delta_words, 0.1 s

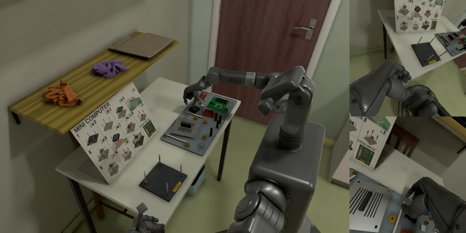R 83 896 1200, -8 99 -14, -87 -1 49, 11, tips 15 29 124, 15 65 126, 7 43 74, -10 40 66, -21 39 59. L -59 895 489, 69 63 37, 68 -37 -63, 20, tips 15 -29 124, 21 -64 125, 4 -64 125, -12 -65 122, -27 -67 109. Base. Camera 990, 0 64 77, 100 0 0

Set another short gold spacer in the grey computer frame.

R right 21 down 7 away 46 cw 3 close 1t500500501i500500500m500500500r499500500l500500500 L tipaway 0 close 1t500500500i500500501m500500500r500499500l500500500 B500500500
